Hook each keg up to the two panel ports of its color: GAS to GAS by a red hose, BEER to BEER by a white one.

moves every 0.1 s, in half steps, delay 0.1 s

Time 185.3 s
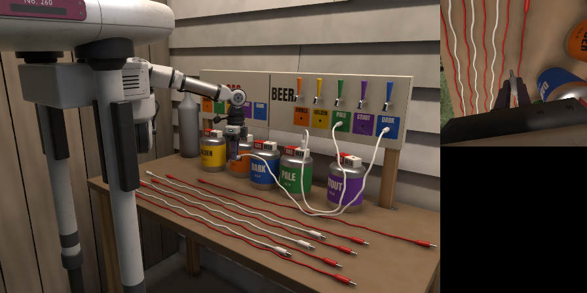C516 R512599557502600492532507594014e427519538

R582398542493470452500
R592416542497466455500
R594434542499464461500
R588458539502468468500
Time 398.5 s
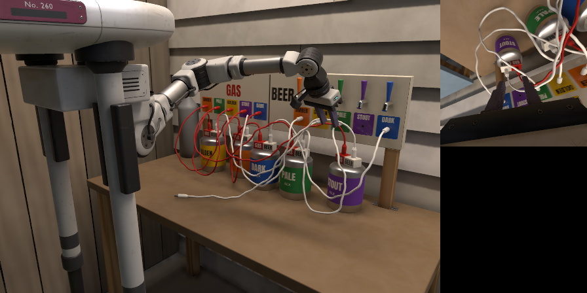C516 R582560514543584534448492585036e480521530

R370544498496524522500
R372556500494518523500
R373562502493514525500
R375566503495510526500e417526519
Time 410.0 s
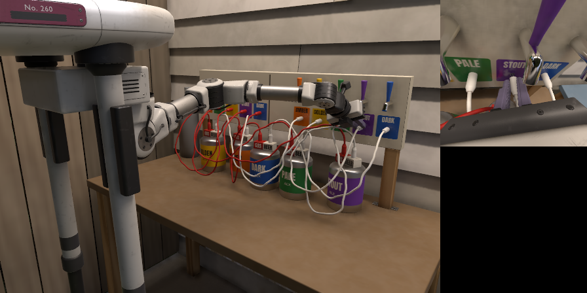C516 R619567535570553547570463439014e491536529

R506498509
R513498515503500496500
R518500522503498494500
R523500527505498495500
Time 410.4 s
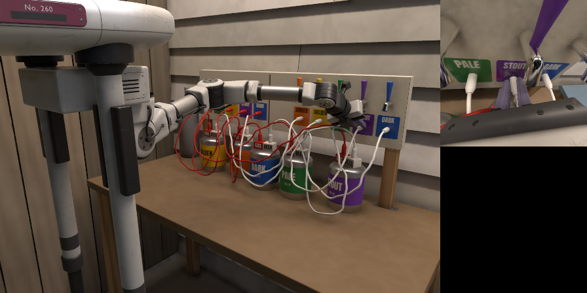C516 R620567535570553548570463439014e492536528

R528502532
R528502532
R525502529
R518502522
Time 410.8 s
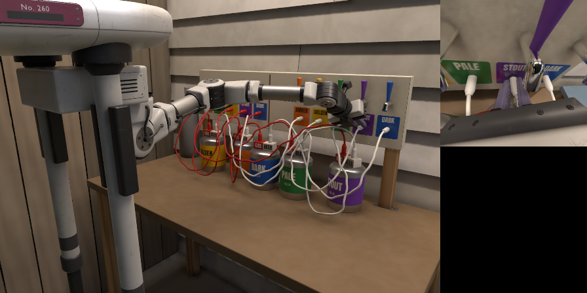C516 R620567536569554548570463439014e493537528

R510502514503500494500
R505502507
R502500502
R502500502502500498500
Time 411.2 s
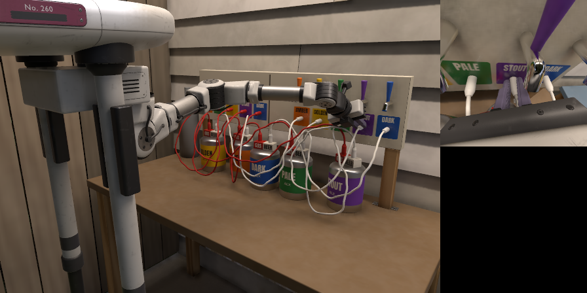C516 R620567536570553548570463439014e492537528

hold
R502500502
hold
R500500500
R498500498
R497500495
R495500495
hold
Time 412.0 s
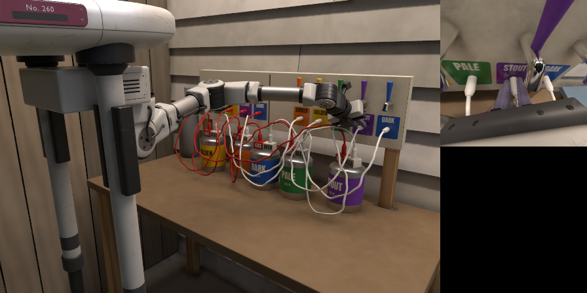C516 R620567536571552548569463438014e492537529

hold
R506500509502500498500
R518500522503498496500
R525500529505498497500
R530502536505498495500
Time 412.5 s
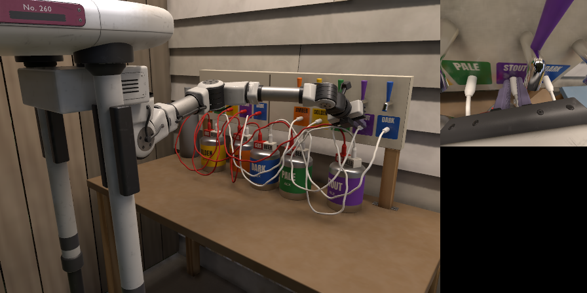C516 R620567536570552548570463439014e492538528

R532502537
R527502532
R515500517
R505500505503500494500
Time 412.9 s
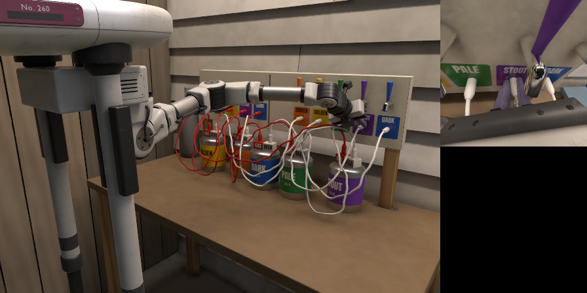C516 R621567537570553548570463439014e493538528

R498500500501500496500
R495500495500500498500e493494503
R495500495500500500500
hold
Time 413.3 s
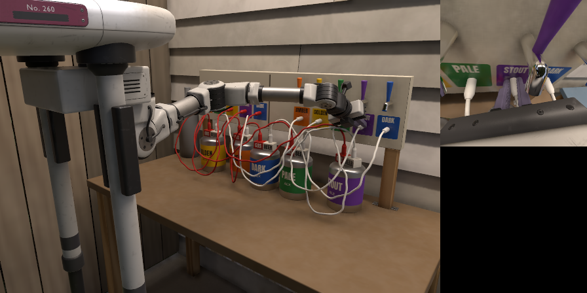C516 R621567537571551548569462438014e492537529

hold
R495500495500500502514
hold
hold
R495498495
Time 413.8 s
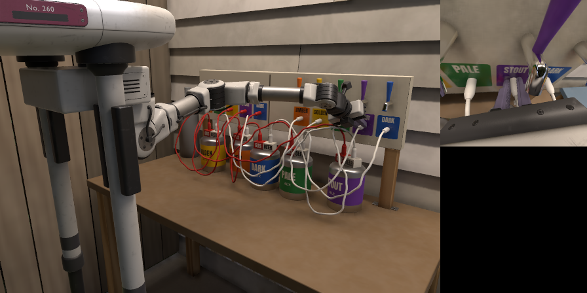C516 R621567537571552548569463438018e492537528

R496496497
R482486488
R464472477500500500540
R440458464500500500540
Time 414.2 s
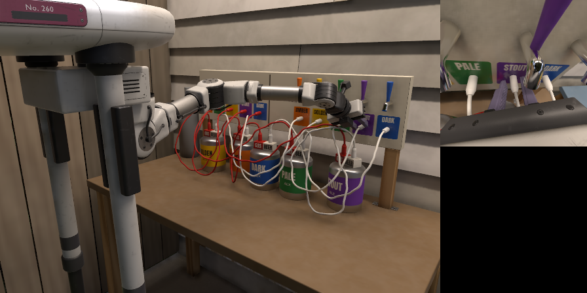C516 R619566535571552548569463438028e490536529

R422454452498500500527
R409456446e435456520
R401462442e434456516
R399468442e436466514
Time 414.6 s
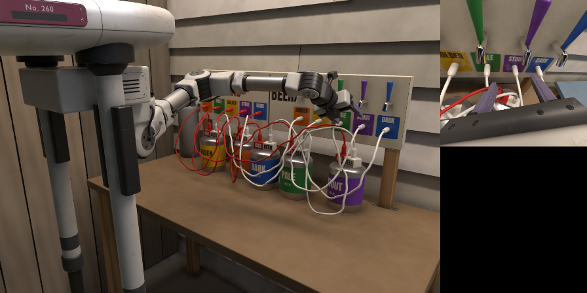C516 R604557526571552548569462438070e479528533

R401472444e446496518
R410474450e454506518
R421476454
R432480461
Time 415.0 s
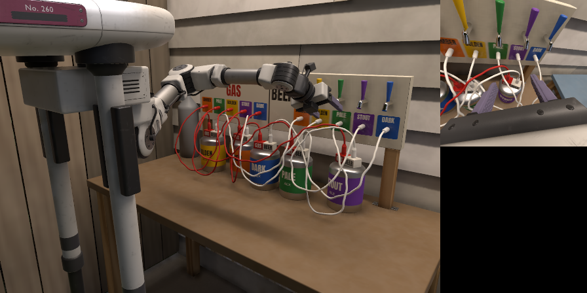C516 R583550515571552548569462438070e467525537

R443482467
R458488476
R469490482
R484496489
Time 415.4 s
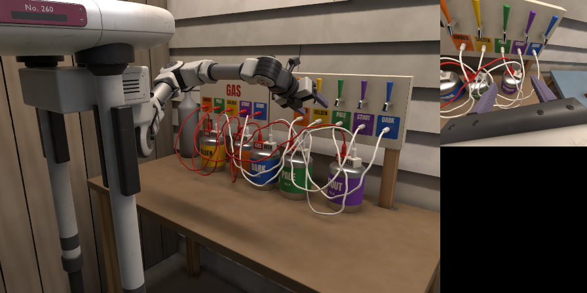C516 R571547508571552548569462438070e461523538

R494498497
hold
hold
hold
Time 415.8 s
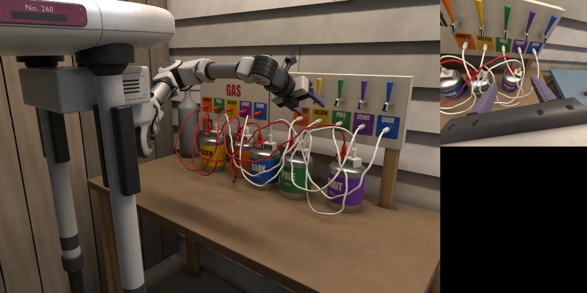C516 R568546506571552548569462438070e460522538

hold
hold
hold
hold
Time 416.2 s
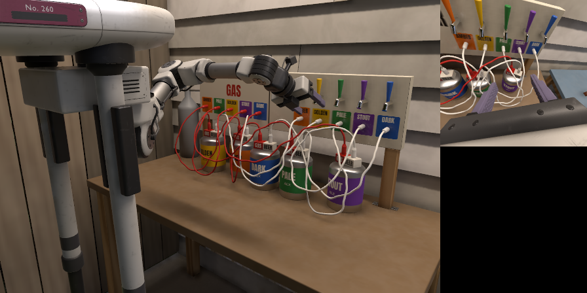C516 R568546506571552548569462438070e460522538

hold
hold
hold
hold
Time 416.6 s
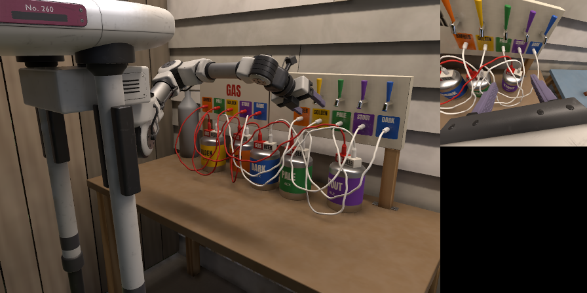C516 R568546506571552548569462438070e460522538

done
